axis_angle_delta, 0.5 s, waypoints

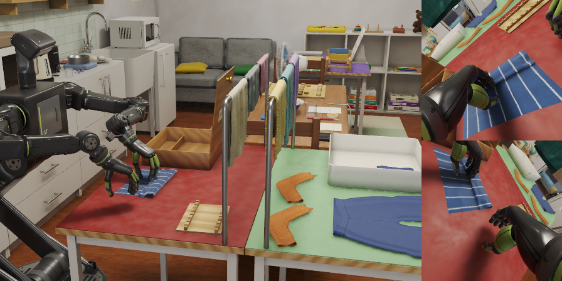R 471 -226 834, 0 0 -100, 76 65 0, 50, tips 15 14 125, 21 79 126, 4 80 125, -12 80 122, -27 82 109. L 479 -9 809, 7 -6 -100, -100 3 -7, 22, tips 15 -28 124, 21 -65 125, 4 -66 125, -12 -66 122, -28 -68 109. Base. Camera 1137 -1747 1527, -22 93 -30, 97 22 -1

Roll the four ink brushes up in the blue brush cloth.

right position: 0.0 0.0 0.0; thumb: 0.0 0.0 0.0; index: 0.0 0.0 0.0; middle: 0.0 0.0 0.0; ring: 0.0 0.0 0.0; little: 0.0 0.1 0.0
left position: 0.8 0.0 1.5; rotation: 0.06 -0.94 0.35 0.9; index: 0.0 0.0 0.0; middle: 0.0 0.0 0.0; ring: 0.0 0.0 0.0; little: 0.0 -0.1 0.0
